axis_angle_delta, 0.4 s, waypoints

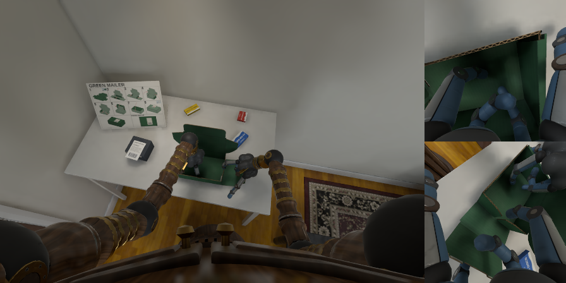R 493 -131 79, 14 60 -79, 97 -23 0, 101, tips 0 -146 157, 45 0 179, 0 -26 114, -71 0 179. L 560 74 21, -1 0 -100, -28 96 0, 101, tips 0 146 157, 37 1 179, 0 25 113, -22 0 178. Base. Camera 96 -5 1141, 48 -3 -88, -6 -100 0

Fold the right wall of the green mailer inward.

right position: 1.0 4.0 4.4; rotation: -0.97 0.22 0.02 1.6; gripper: 10.0; thumb: 0.0 0.0 0.0; index: 0.0 0.0 0.0; middle: 0.0 0.0 -0.1; ring: 1.5 0.1 -0.1
left position: -0.1 0.1 -1.2; rotation: 0.18 -0.84 0.51 1.1; gripper: 10.1; thumb: 0.0 0.0 -0.1; index: -0.5 -0.5 0.1; middle: 0.0 -0.1 0.0; ring: -0.7 -0.1 0.4
base: 0.0 0.0 0.0
